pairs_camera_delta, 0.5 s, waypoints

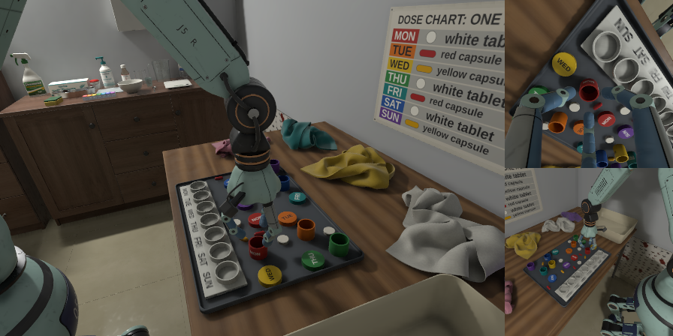R 9 123 551, 6 87 48, -56 -37 74, 45, tips 0 -31 147, 26 15 146, -26 15 146. Camera 1220, -6 -88 -48

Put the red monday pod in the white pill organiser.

position x=+1 y=+15 z=+8 rotation rx=-0.2 ry=+0.0 rz=+0.0 grip=+3 thumb thumb_x=+0 thumb_y=+0 thumb_z=+0 index index_x=+2 index_y=+1 index_z=+0 middle middle_x=-2 middle_y=+1 middle_z=+0
